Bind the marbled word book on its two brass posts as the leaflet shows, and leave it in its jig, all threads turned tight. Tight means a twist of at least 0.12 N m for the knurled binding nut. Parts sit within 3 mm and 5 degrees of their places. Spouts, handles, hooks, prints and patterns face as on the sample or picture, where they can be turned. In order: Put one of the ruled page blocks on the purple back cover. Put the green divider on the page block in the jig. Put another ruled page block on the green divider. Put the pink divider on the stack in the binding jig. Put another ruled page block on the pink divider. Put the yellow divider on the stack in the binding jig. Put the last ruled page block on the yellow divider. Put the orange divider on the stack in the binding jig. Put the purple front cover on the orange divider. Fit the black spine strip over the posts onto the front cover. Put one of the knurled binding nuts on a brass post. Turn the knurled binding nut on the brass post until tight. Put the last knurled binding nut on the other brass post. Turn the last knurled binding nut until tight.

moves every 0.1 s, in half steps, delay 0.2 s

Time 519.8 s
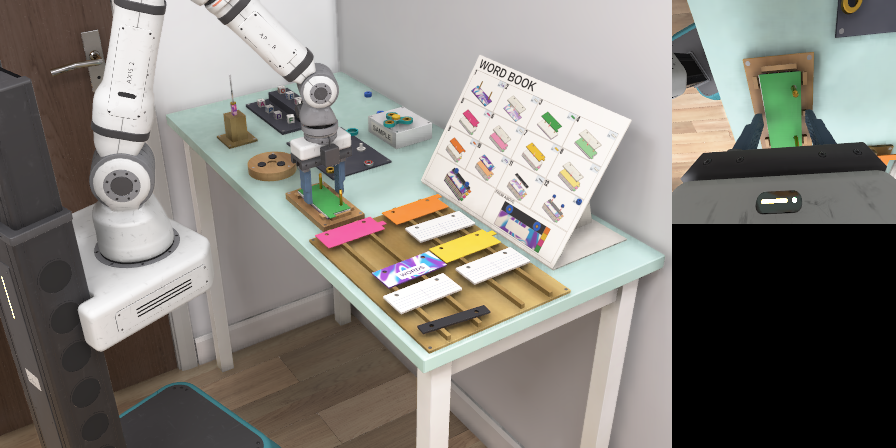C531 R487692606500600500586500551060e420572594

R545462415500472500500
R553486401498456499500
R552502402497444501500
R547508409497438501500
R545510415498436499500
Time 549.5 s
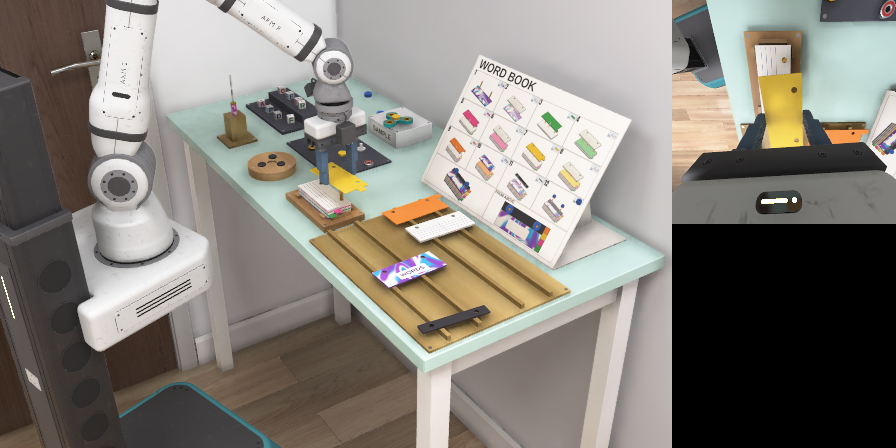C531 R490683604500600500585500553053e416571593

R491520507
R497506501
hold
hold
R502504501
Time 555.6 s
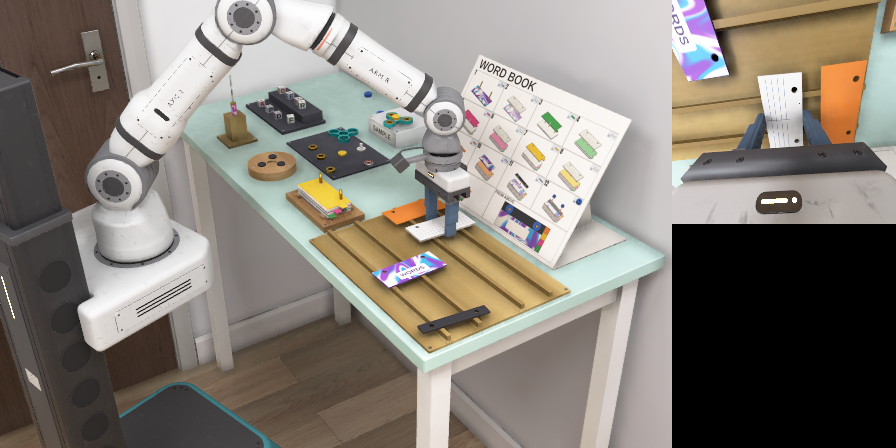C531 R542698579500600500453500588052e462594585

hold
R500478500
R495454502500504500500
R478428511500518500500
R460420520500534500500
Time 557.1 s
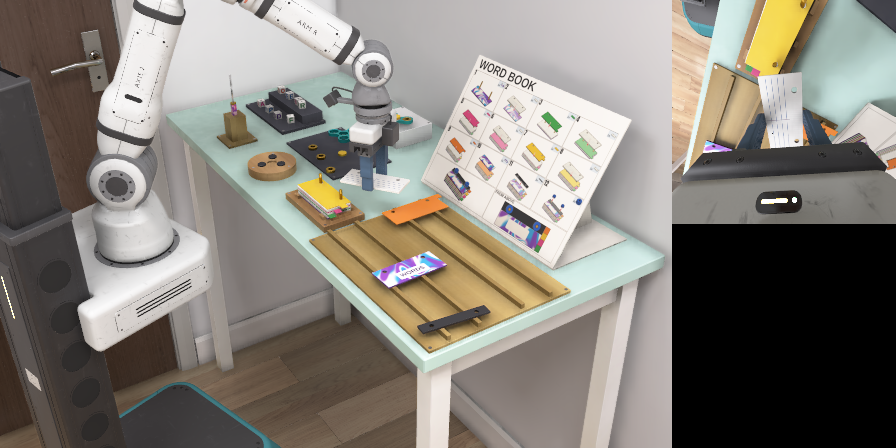C531 R506681597501600500560500580052e429575592

R419504541499554502500
R416510542499544502500
R438522531502528501500
R465530516
R487522506
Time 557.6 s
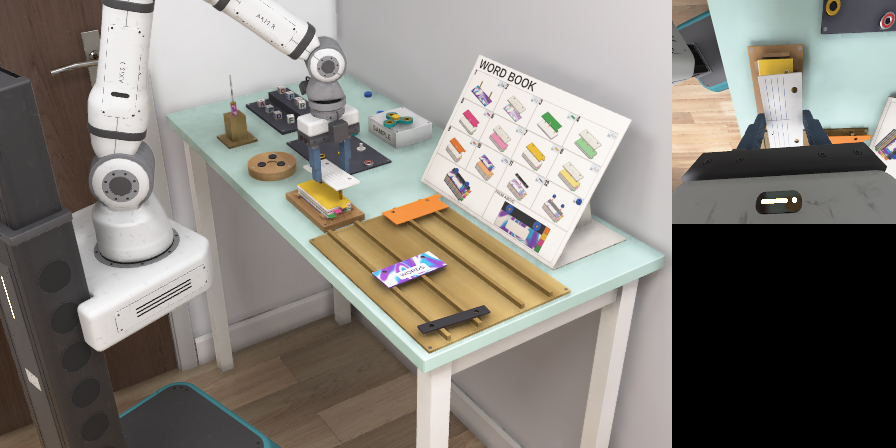C531 R488684606501600500586500552052e415571593

hold
hold
hold
hold
hold
R502504501
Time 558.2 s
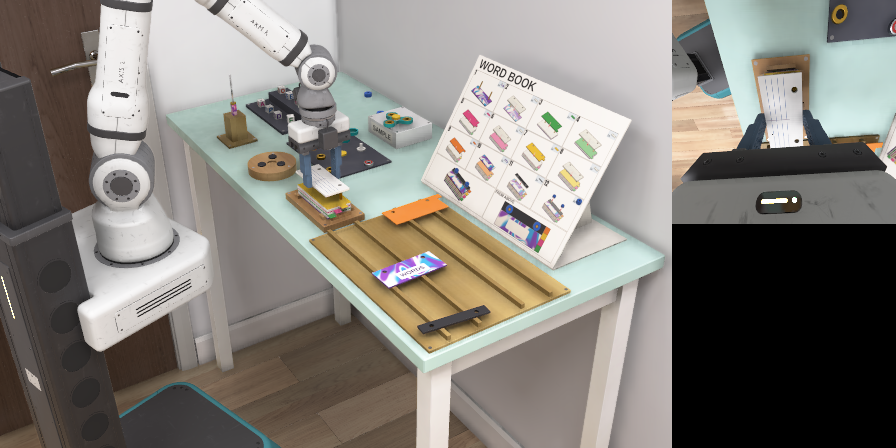C531 R487687607500600500586500551052e415571594

R504510501
R502512501
R500512500
R498516499
R500520500
R500518500
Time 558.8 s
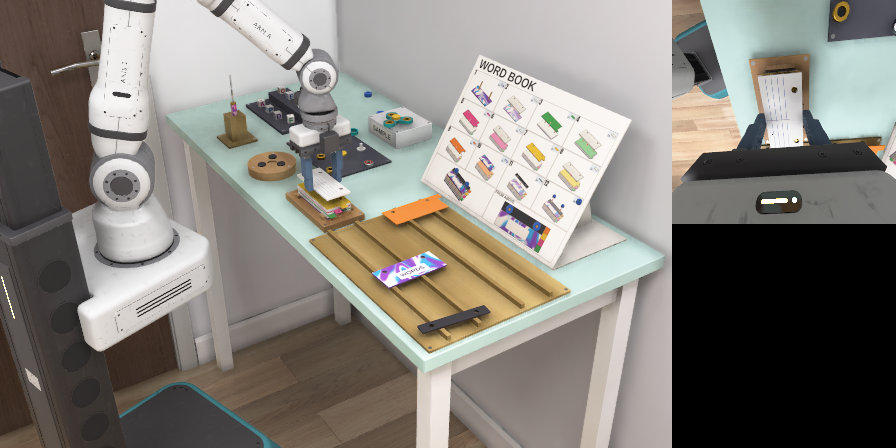C531 R487689607500600500586500551052e418571594

R500514500498500499510
R500506500498500499507
R500502500
hold
hold
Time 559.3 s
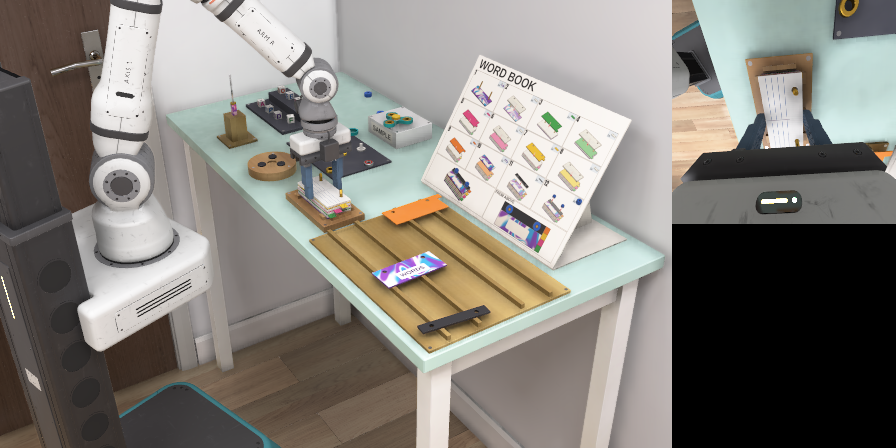C531 R487693607500600500586500551059e420572595

hold
R503478499
R512460496500498500500
R536456491500484500500
R560466485500468500503
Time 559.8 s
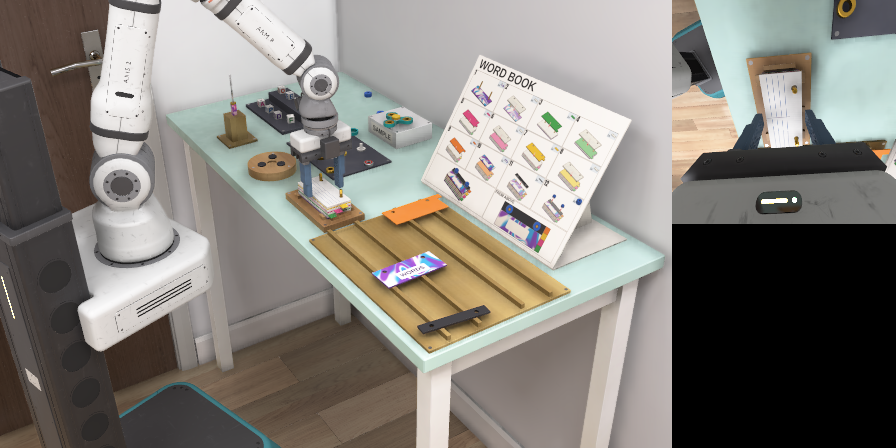C531 R488689607500600500586500552059e418571594

R564480485500454500500
R553492487500444500500
R546502486500438500500
R548506487500438500500
R548506489500438500500
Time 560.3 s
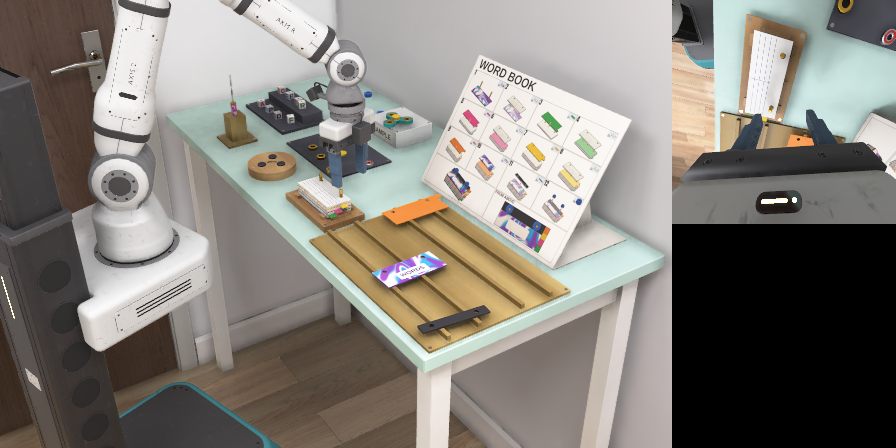C531 R503684603500600500555500583062e427574594

R545508490500438500500
R544510487500440500500
R546510488501440498500
R545512490501438498500
R544514487498438499503
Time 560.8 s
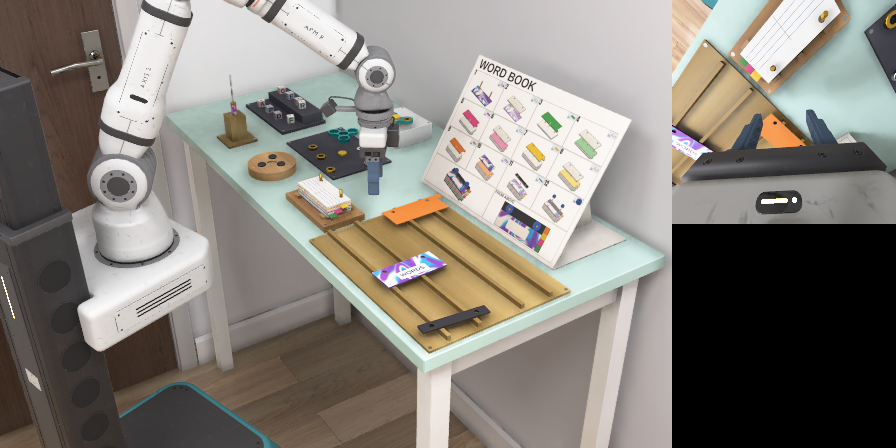C531 R516687600500600501495499600062e438578593

R549518485498440499500
R555518487500444500500
R552518489500460500500
R541516489501478498500
R522508494
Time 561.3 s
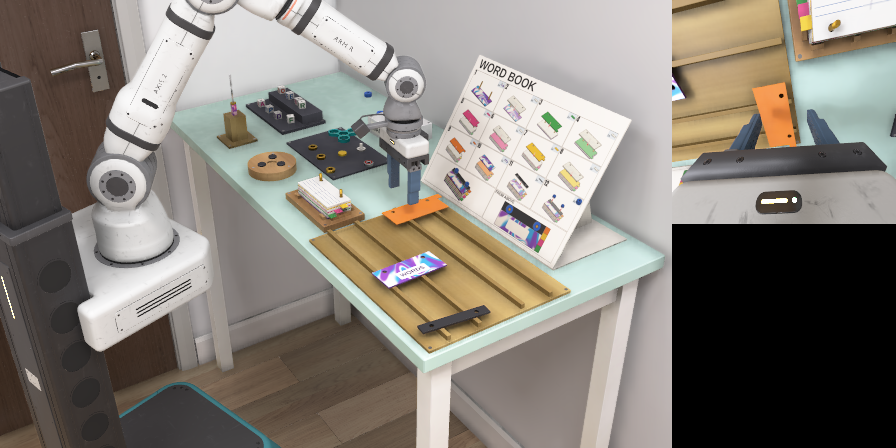C531 R529691597499600500452500588065e450585593

hold
R500498500
hold
hold
R500500500
R500508500500500500497
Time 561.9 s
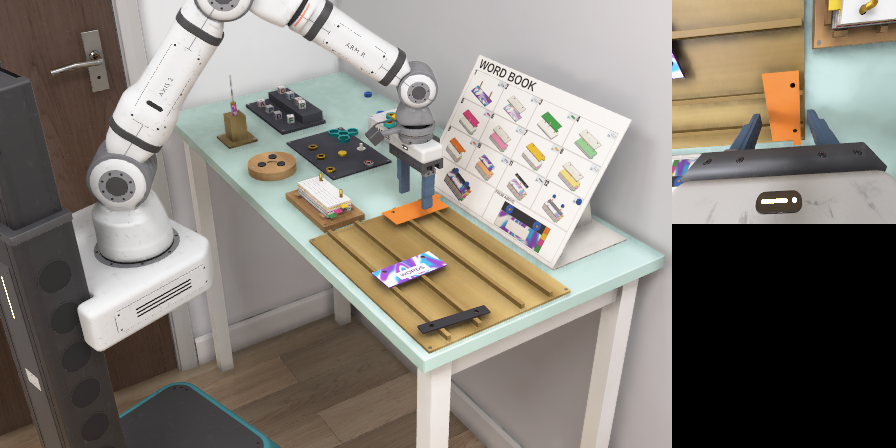C531 R532692596500600500449500586065e452586592

R502522501500500500496
R502528501
R500526500500500500497
R498518499
hold
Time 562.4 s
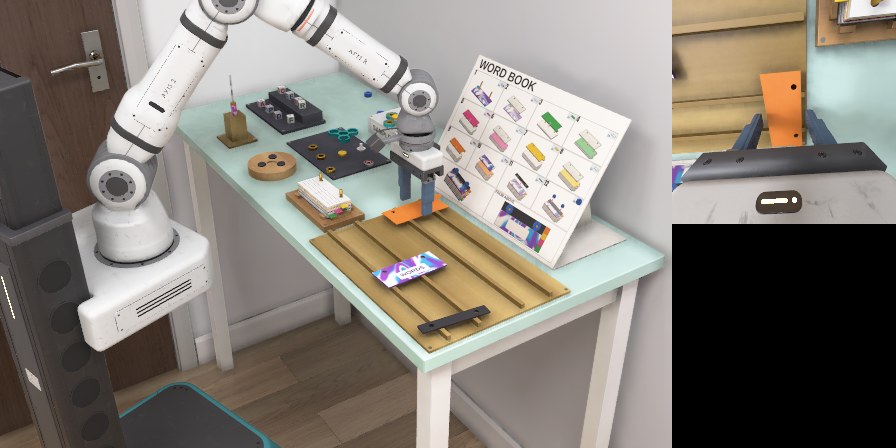C531 R532697596500600500449500586058e454588593

hold
R500500500500500500497
R500500500500500500496
hold
R500498500500500500497
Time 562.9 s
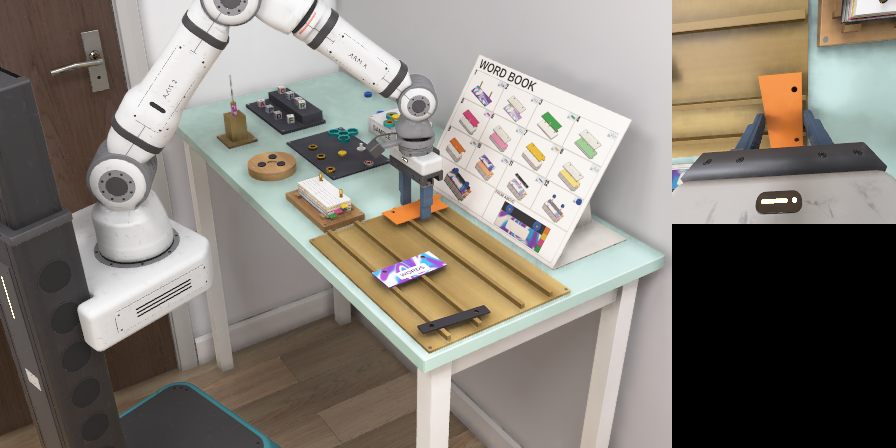C531 R532698596500600500449500586054e455588593

hold
R500500500
hold
hold
hold
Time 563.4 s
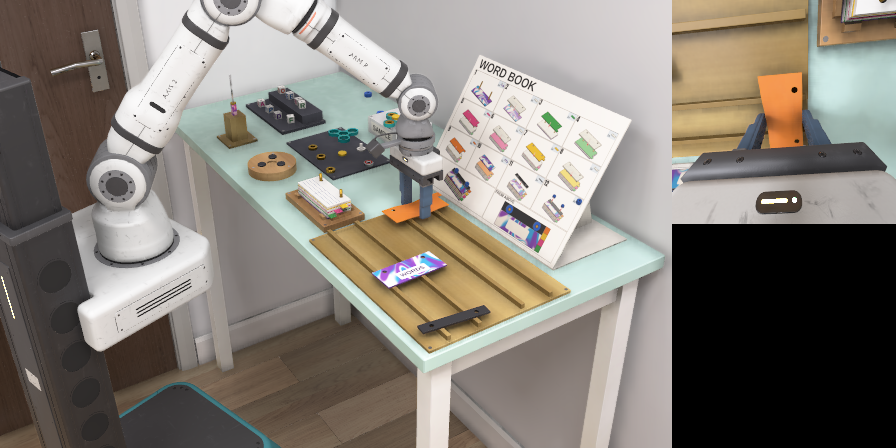C531 R532698596500600500449500586052e455588593

R500478500
R497456501500506500500
R485434505500522500500
R471428508500540500500
R460442510500552500500
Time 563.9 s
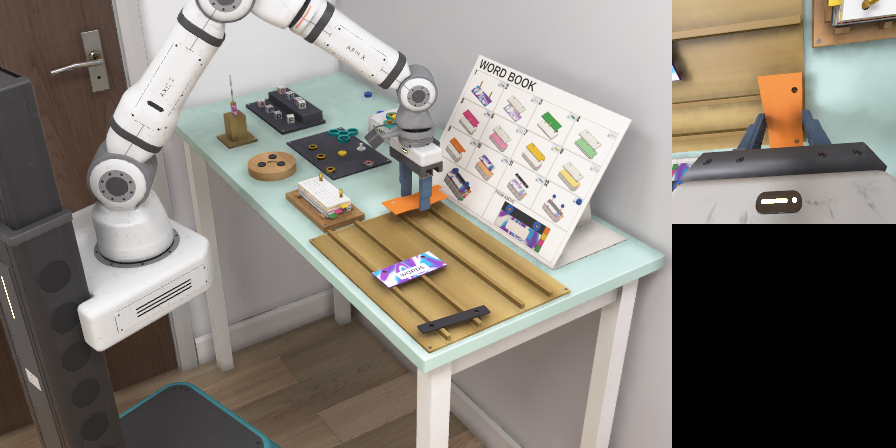C531 R530690596500600500456500590052e450585593

R451464510499560502500
R447484513499562502500
R445494514500562500500
R445498514500562500500
R445500514502562501500
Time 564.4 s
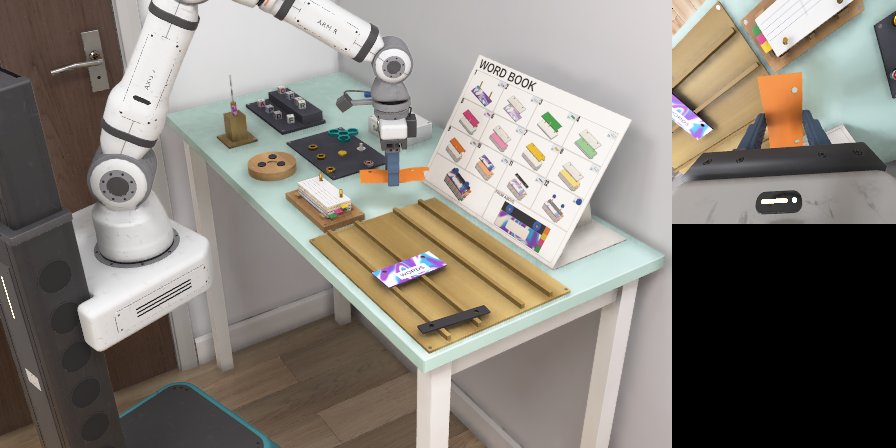C531 R517681599500600500508500600052e437578593

R445500514502562501500
R445500514500564500500
R445500514500564500500
R441502513499562502500
R433506516502558501500
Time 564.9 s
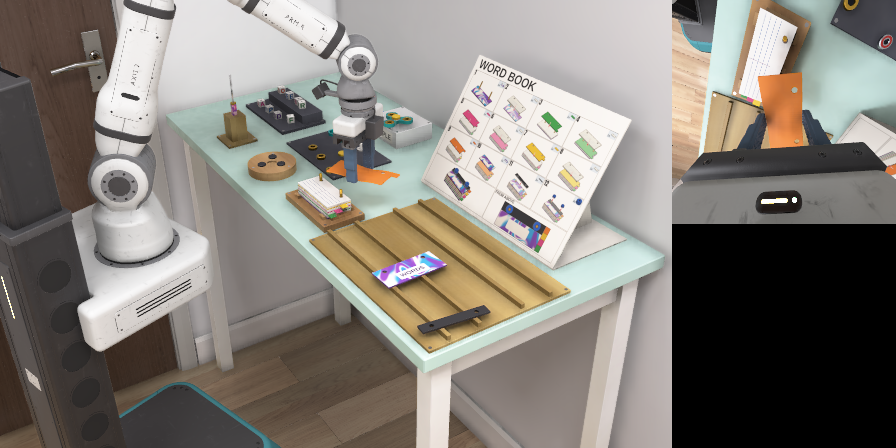C531 R502681603501600500562500578052e425573594

R428512519502550501500
R443520514500530500500
R468528509500512500500
R488522504
hold
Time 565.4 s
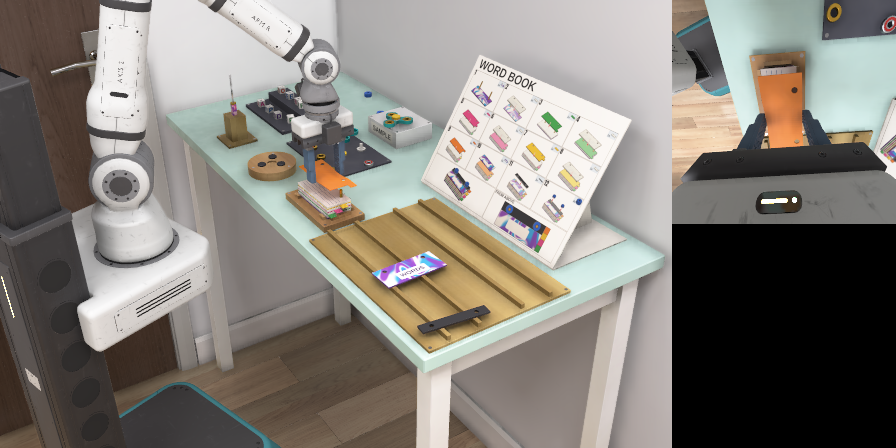C531 R487686607501600500586499551052e415571594

hold
R500498500499500502500
hold
R500500500
hold
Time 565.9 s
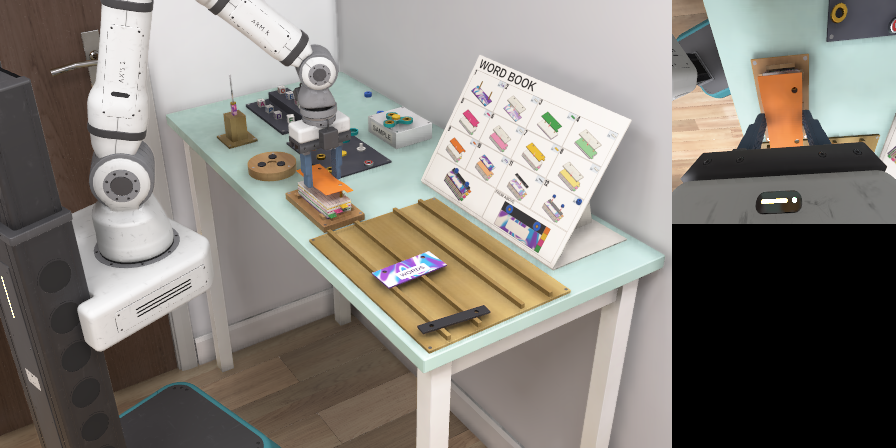C531 R487687607500600500586500551052e416571594

R502504501
R502508501
R502510501
R500510500
R498510499
R500512500
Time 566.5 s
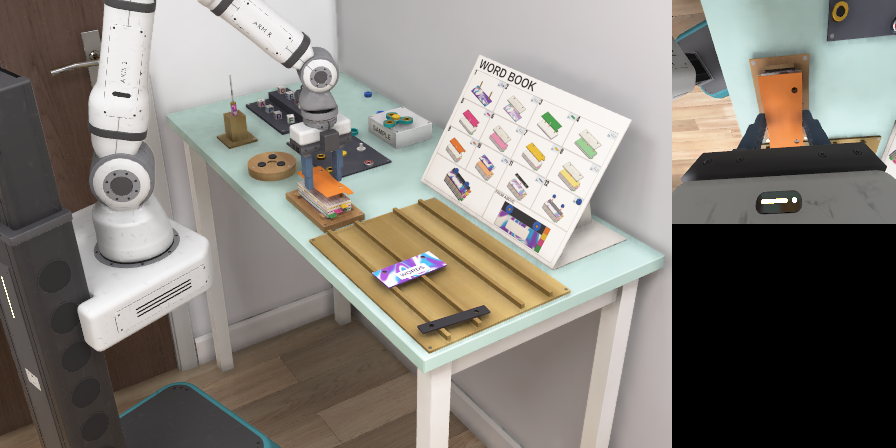C531 R487689607500600500586500551052e417571594

R500514500
R500514500500500500508
R500508500
hold
hold
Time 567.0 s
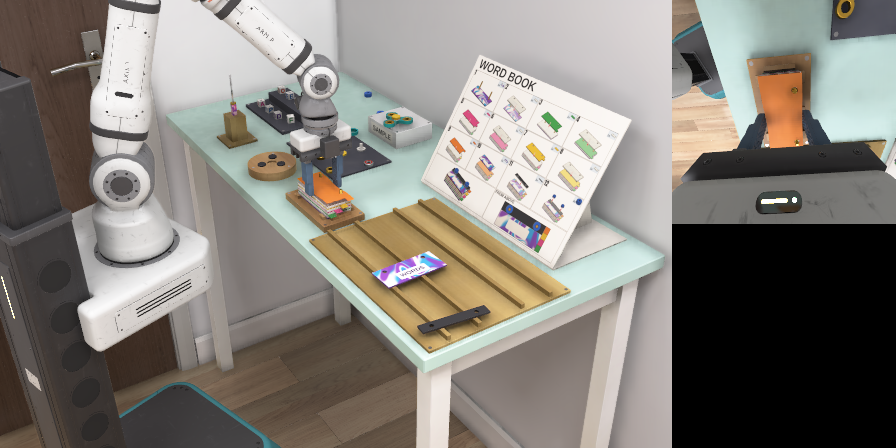C531 R487692607500600500586500551060e420572595

hold
hold
R502480494
R509460482500496500500
R528460451500484500500
R548472424500470500500
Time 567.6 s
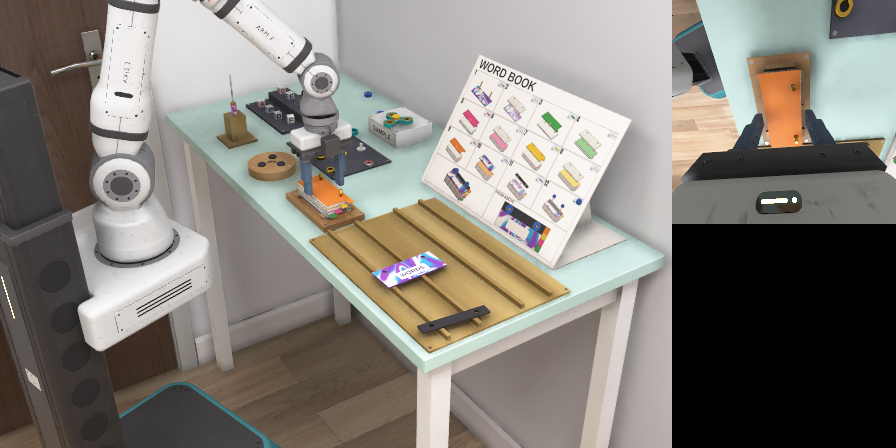C531 R489687604500600500585500553060e417571594

R552488418500452500500
R546498423500440500500
R542504428498436499500
R541508430498434499503
R540510432498434499500
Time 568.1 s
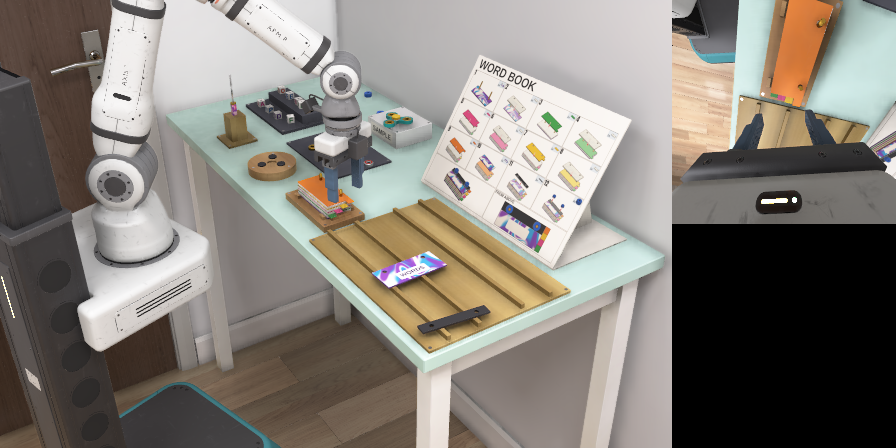C531 R500684585500600500555500584060e425573589

R542510433500434500500
R541512435500434500500
R539514434498434499500
R539514434498434499500
R540514432498436499500
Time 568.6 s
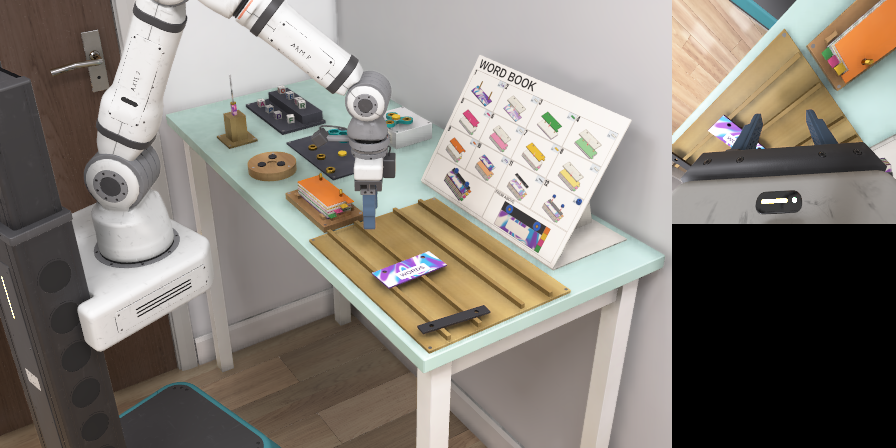C531 R512688565500600500490500599063e436578582

R546516423501442498503
R549516421501450498500
R542514433498468499500
R527510453498484499500
R514504475498494499503
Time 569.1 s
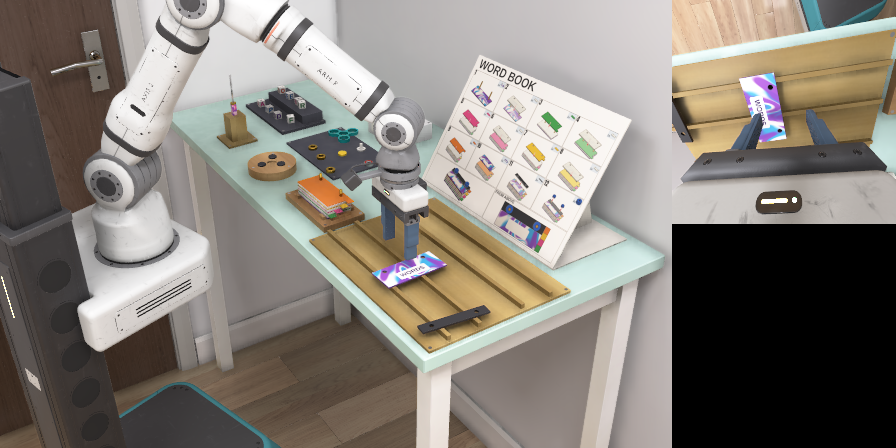C531 R523691548500600500450500587063e448585573

R506500491500500500503
R500500500500500500497
hold
hold
hold
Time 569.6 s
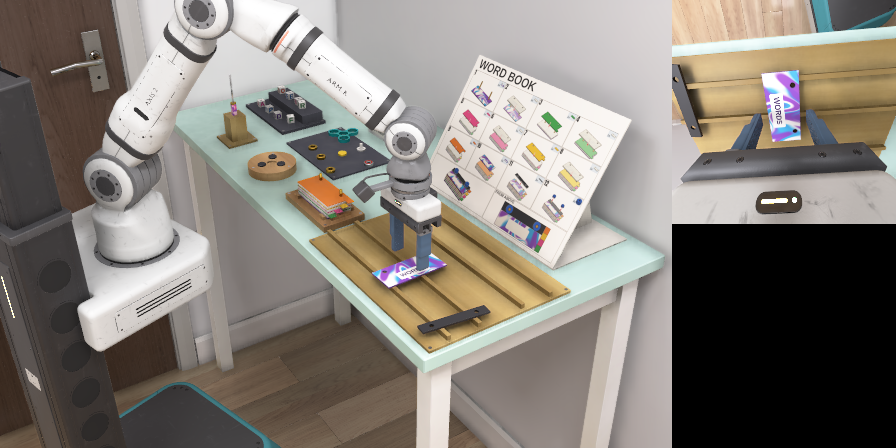C531 R525692545500600500448500585063e450587571

R500512500500500500497
R500526500500500500496
R500528500
R500520500
R498510499
R500504500
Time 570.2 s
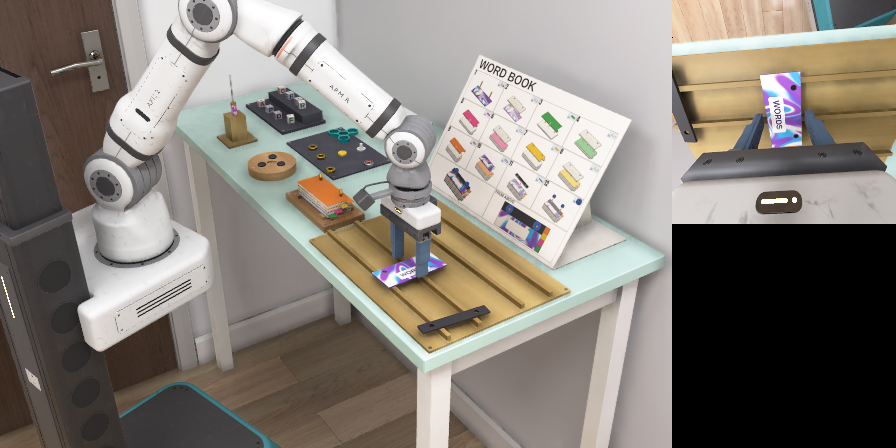C531 R525697545500600500448500585059e452588570

hold
R500500500500500500497
R500500500500500500496
hold
R500500500500500500497
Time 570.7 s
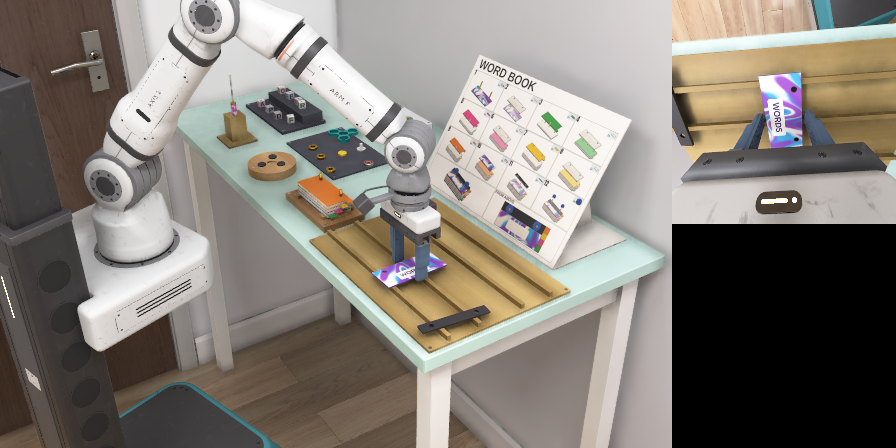C531 R525698545500600500448500585055e452589570

hold
hold
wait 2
R500480500
R499456504500502500500
R489432517500512500500
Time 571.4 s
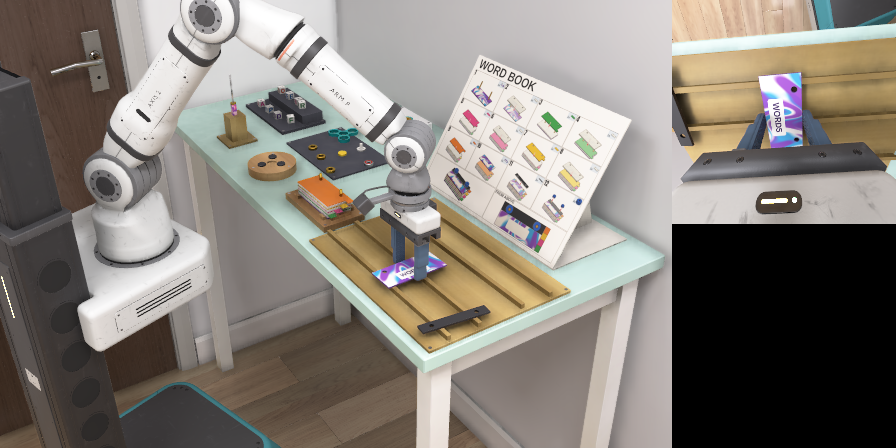C531 R525696545500600500448500585052e451588570

R480422535500526500500
R467438556500542500500
R457464569500554500500
R456486573500558500500
R457496571500560500500
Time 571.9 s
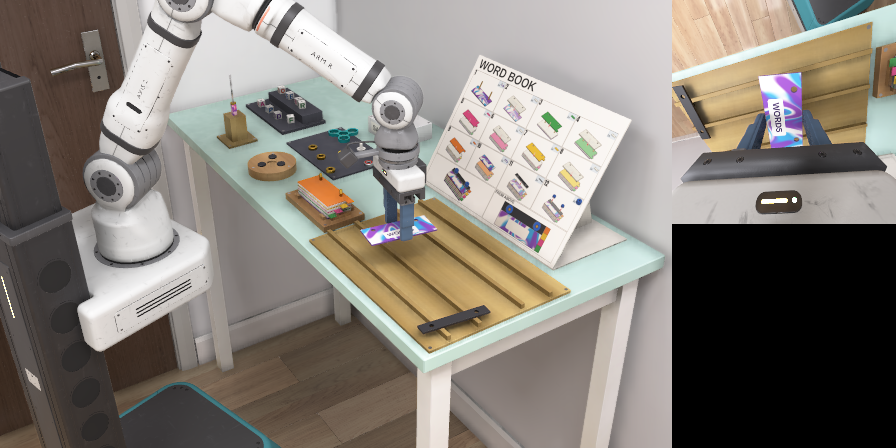C531 R518681556500600500475500597052e439580578

R459500570502560501500
R459502570502560501500
R457502569502560501500
R457500569502560501500
R457498569502562501500
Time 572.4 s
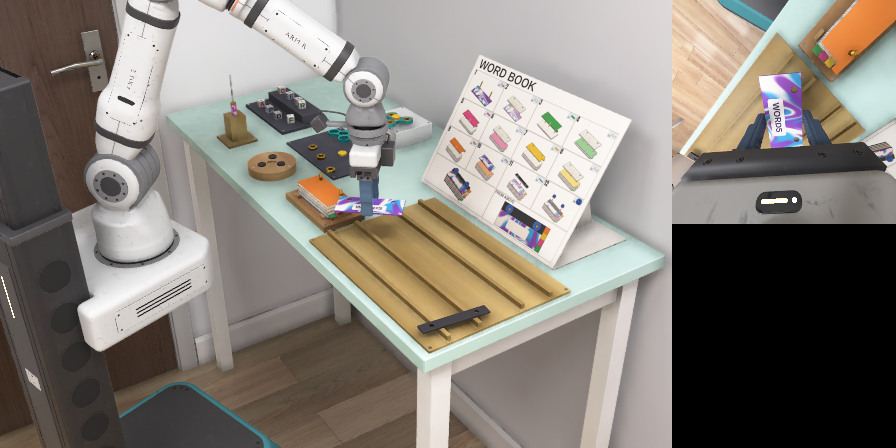C531 R506681575500600500530500595052e428574586

R457500569500562500500
R456500573500560500500
R454500578502558501500
R450506581502548501500
R451514579502534501500
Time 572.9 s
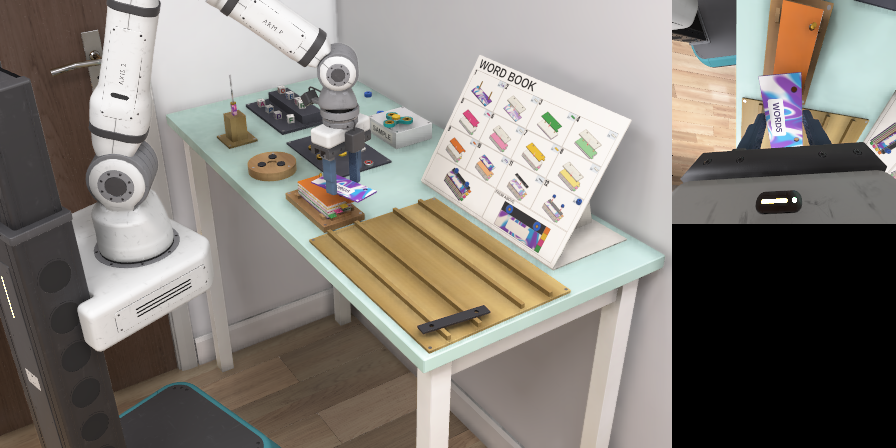C531 R493681597500600500579500561052e418571591

R466522558502520501500
R482528529
R494520510
R499506504500500500500
R500500500
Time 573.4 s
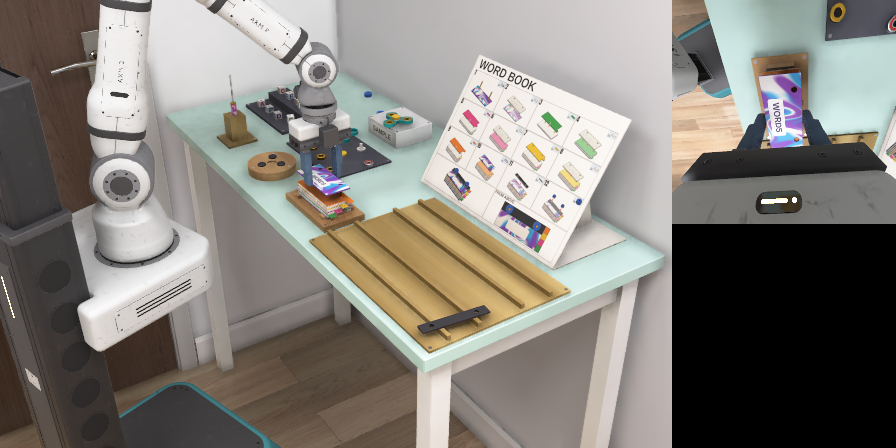C531 R487686607500600500586500550052e415571594

hold
hold
hold
R502504501
R502508501
R502512501
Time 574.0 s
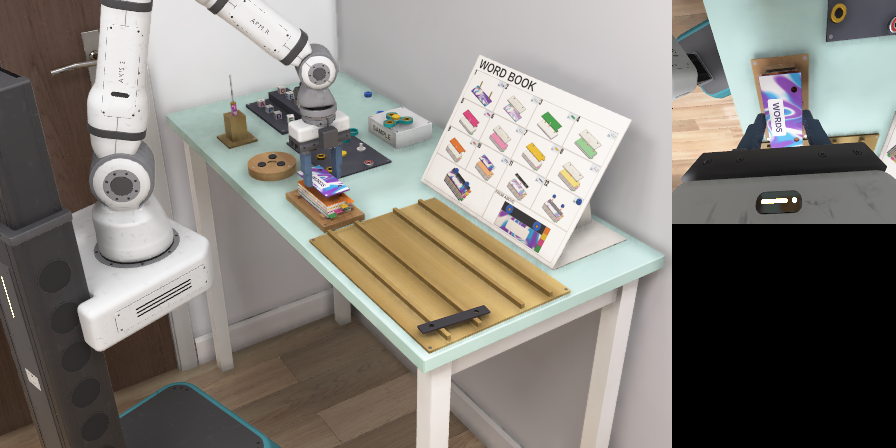C531 R487687607500600500586500550052e416571594

R500512500500498500500
R500512500
R500512500
R500512500
R500510500500500500507
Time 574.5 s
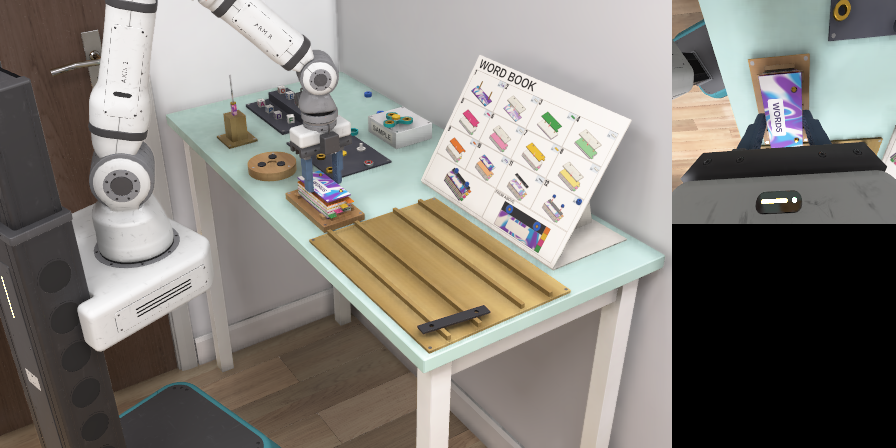C531 R487690607500600500586500551052e418571594

hold
hold
hold
hold
hold
hold
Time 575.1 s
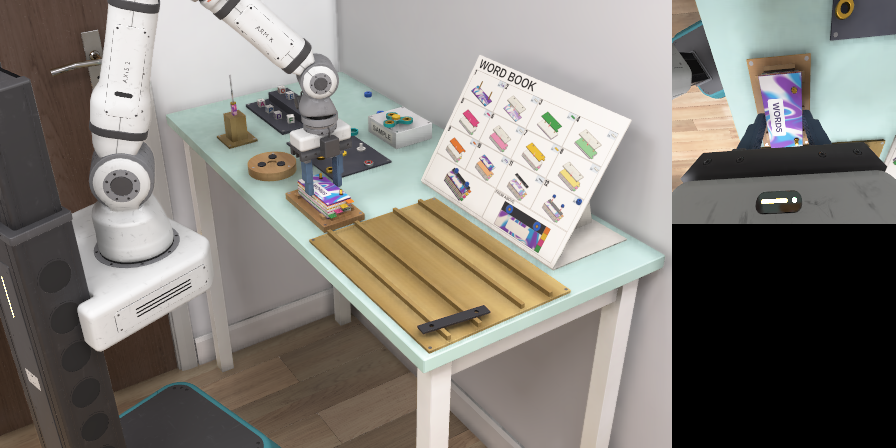C531 R487691607500600500586500551059e419572595

hold
R503480493
R509462482500500500497
R526462452500494500500
R543476418500486500496
R554490397500474500500
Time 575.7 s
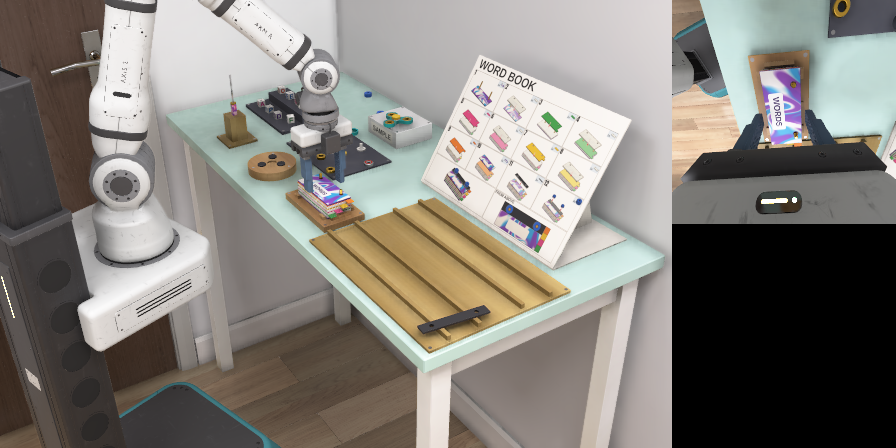C531 R488686604500600500586500552056e417571593

R559498390500460500497
R560506388498448499500
R561510386498442499497
R561512386498438499500
R561512386498438499497
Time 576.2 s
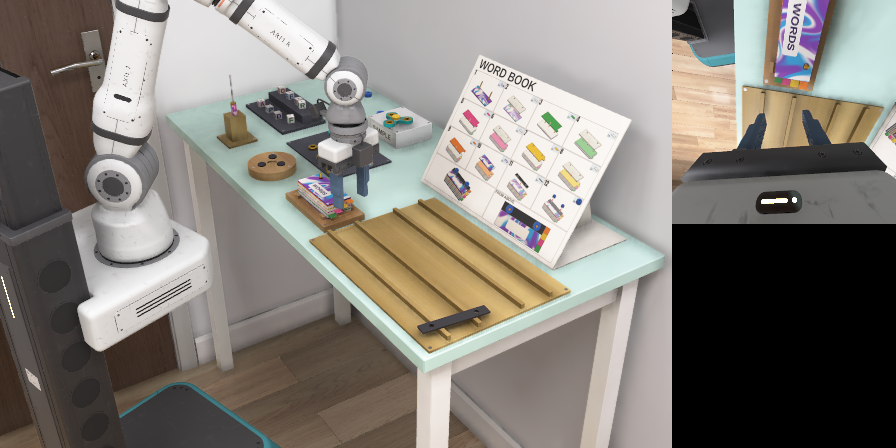C531 R505685573500600501559499581049e429575585

R561512386498438499500
R561512386498438499497
R560514388498436499500
R560514388498438499497
R560514388498442499500
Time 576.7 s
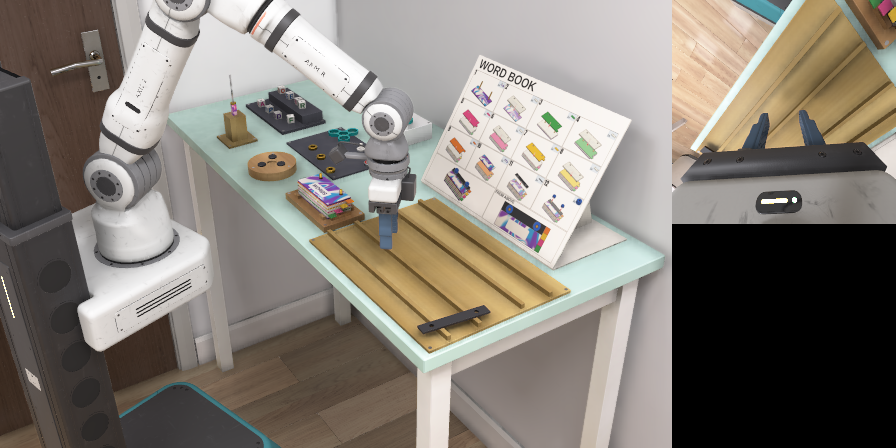C531 R520687546500600501511499599043e446584571

R560514388498448499497
R558514394498460499500
R553512405498474499497
R540508428498486499500
R528506451499494497497
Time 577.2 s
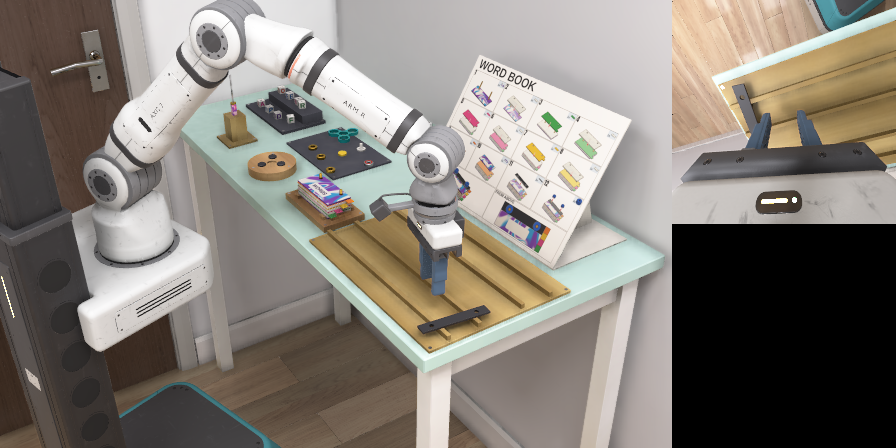C531 R535691516500600500466500594034e460601555

R514502475
R505500493500500500500
hold
hold
R499516504500498500497
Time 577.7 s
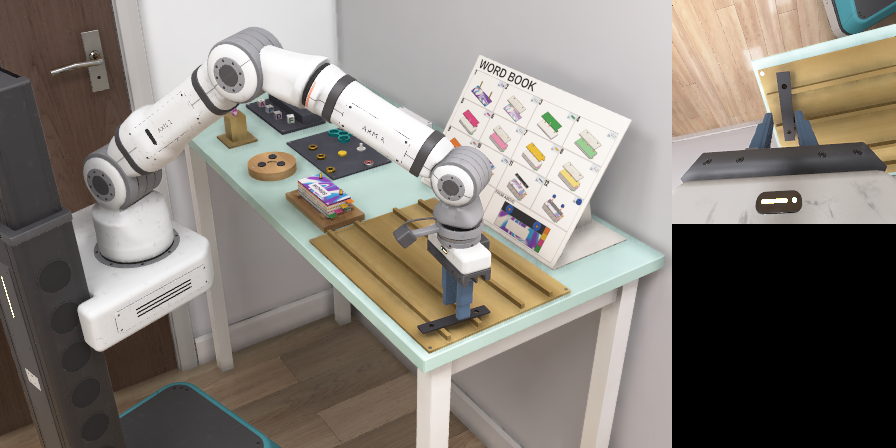C531 R540691508500600500461500592031e463606551

R497528507500496500496
R498530506
R499524502498500499497
hold
R501504503500500500500
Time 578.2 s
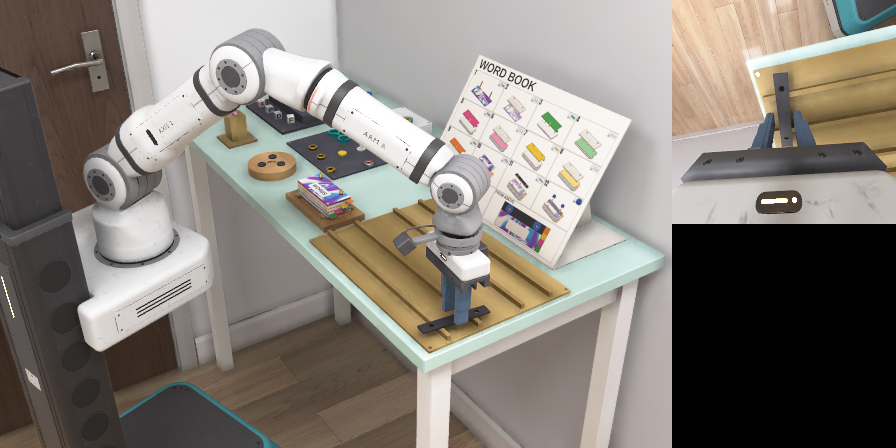C531 R540697508500600500460500592024e464607551

R499500502
R500500500500500500497
R500498500500500500496
hold
R500500500500500500497
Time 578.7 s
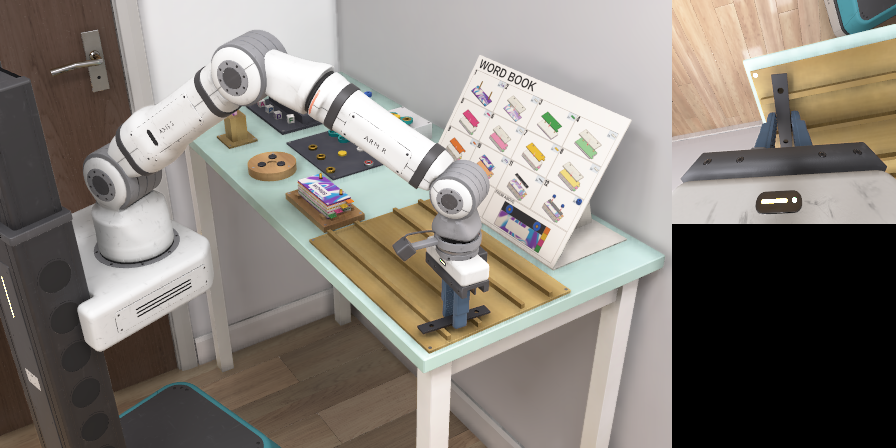C531 R540698509500600500460500592020e464607551

hold
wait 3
R500480500
R499456504
R491430518500506500500
R480422539500512500500
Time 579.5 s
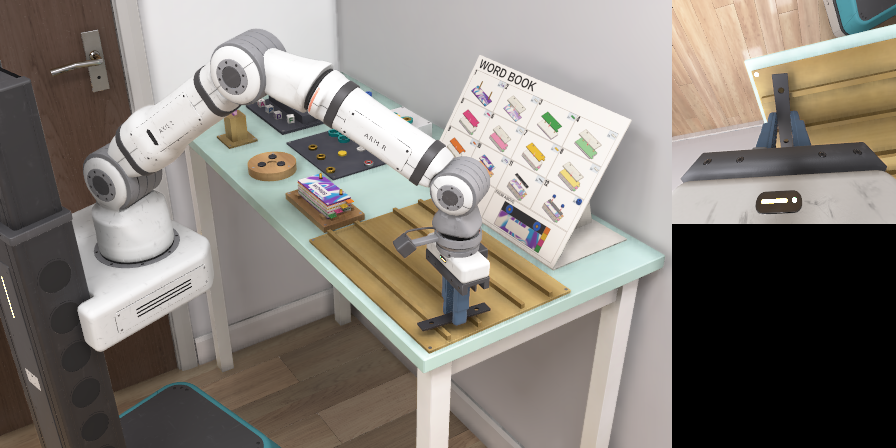C531 R539692509500600500460500592019e463606552

R465438570500522500500
R453466595500534500500
R448488608500546500500
R447496612502552501500
R445500611502556501500
